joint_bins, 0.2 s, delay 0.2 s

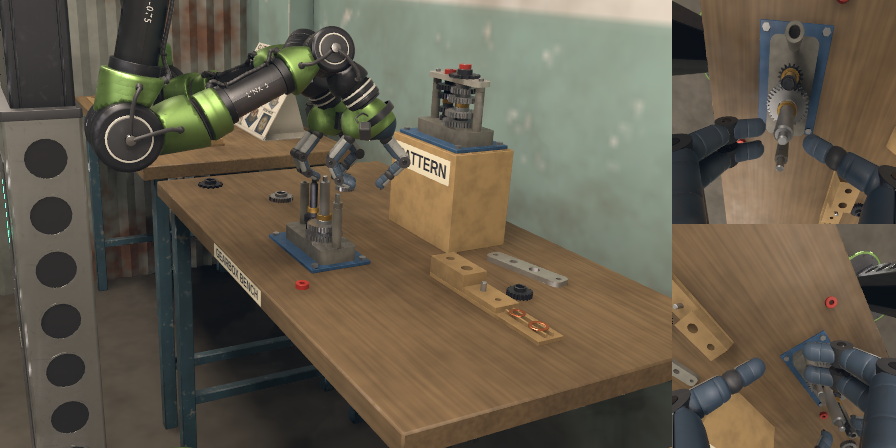R joints 1 -21 136 -17 -79 -156, 372 -259 177, 0 0 -100, -89 46 0, 32, tips 0 -25 130, 12 24 130, -12 24 130. L joints -54 5 108 -28 -90 -132, 372 -103 153, -7 0 -100, 100 1 -7, 33, tips 0 25 129, 12 -24 131, -12 -25 131. Torso joints 761. Base. Camera -224 -1330 529, 43 84 -32, 90 -44 3

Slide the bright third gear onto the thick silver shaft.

128 128 128 128 128 128 67 128 128 128 128 128 128 128 128 128 128 128 128 128 128 128 67 128 128 128 128 128 128 128 128 128 128 128 128 128
